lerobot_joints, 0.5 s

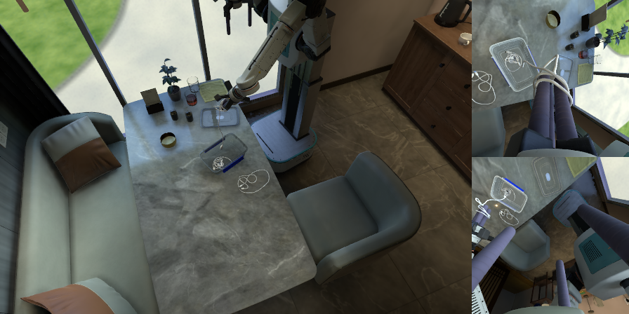R joints 145 17 81 88 99 124 -152, 426 37 1438, 0 0 -100, 0 -100 0, 116. L joints 157 10 -9 106 54 -52 156, 631 241 1183, 29 -48 -83, -2 -87 50, 10. Torso joints 836. Camera 1035 1133 2218, -25 -49 -84, -86 51 -5
{"right_j1.pos": 145.4, "right_j2.pos": 16.8, "right_j3.pos": 80.6, "right_j4.pos": 87.9, "right_j5.pos": 99.2, "right_j6.pos": 124.1, "right_j7.pos": -152.1, "right_grip.pos": 100, "left_j1.pos": 156.9, "left_j2.pos": 9.7, "left_j3.pos": -9.4, "left_j4.pos": 106.5, "left_j5.pos": 54.0, "left_j6.pos": -52.2, "left_j7.pos": 155.9, "left_grip.pos": 9, "t1.pos": 836.1}

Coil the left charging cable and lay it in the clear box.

{"right_j1.pos": 145.4, "right_j2.pos": 16.8, "right_j3.pos": 80.6, "right_j4.pos": 87.9, "right_j5.pos": 99.2, "right_j6.pos": 124.2, "right_j7.pos": -152.1, "right_grip.pos": 100, "left_j1.pos": 153.1, "left_j2.pos": 12.2, "left_j3.pos": -6.5, "left_j4.pos": 112.2, "left_j5.pos": 55.3, "left_j6.pos": -41.0, "left_j7.pos": 145.3, "left_grip.pos": 6, "t1.pos": 836.1}
